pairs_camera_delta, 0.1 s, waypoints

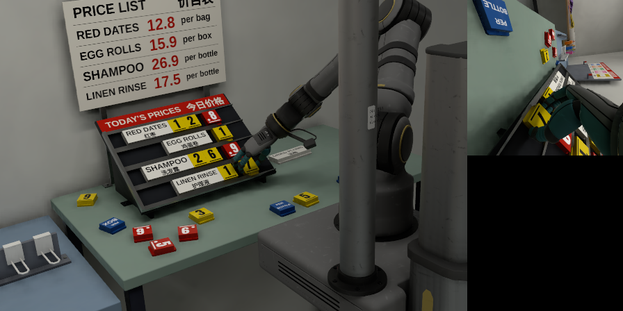R 35 27 1441, -25 63 74, -84 24 -48, 35, tips 13 13 104, 17 60 105, 3 61 105. Base. Camera 574, -7 -94 -34

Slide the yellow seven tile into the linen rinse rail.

position x=-6 y=+2 z=-2 rotation rx=-0.1 ry=+0.0 rz=+0.1 grip=-14 thumb thumb_x=+0 thumb_y=+1 thumb_z=+0 index index_x=+0 index_y=-1 index_z=+0 middle middle_x=+0 middle_y=-1 middle_z=+0 | base forward=+0 left=+1 turn_left=+0.0
